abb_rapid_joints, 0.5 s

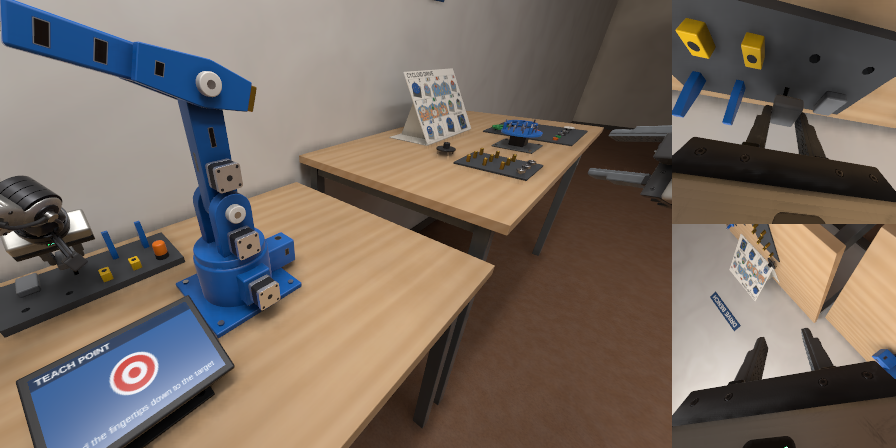R joints 67 55 -45 93 74 -38 -62, 641 -253 304, 86 45 -22, -38 29 -88, 48. L joints 93 81 -103 73 -121 59 62, 462 684 76, 32 53 -79, -85 53 2, 33. Torso joints 235. Base. Head 15 30. Camera 127 23 433, 84 22 -50, 26 -97 0
T_ROB_R: MoveAbsJ [67.1,55.1,-45.3,92.6,74.0,-38.5,-61.7], vmax, fine, tool0;
T_ROB_R: g_MoveTo 47.8;
T_ROB_L: MoveAbsJ [92.9,80.7,-103.3,72.8,-120.5,58.9,61.8], vmax, fine, tool0;
T_ROB_L: g_MoveTo 32.9;
Set_torso [235.4];
Set_base [0.0,0.0,0.0];
Set_head [15.0,30.0];

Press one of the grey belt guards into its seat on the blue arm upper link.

T_ROB_R: MoveAbsJ [67.1,55.1,-45.3,92.6,73.9,-38.5,-61.7], vmax, fine, tool0;
T_ROB_L: MoveAbsJ [97.5,92.8,-96.7,110.1,-133.7,79.4,47.1], vmax, fine, tool0;
T_ROB_L: g_MoveTo 22.3;
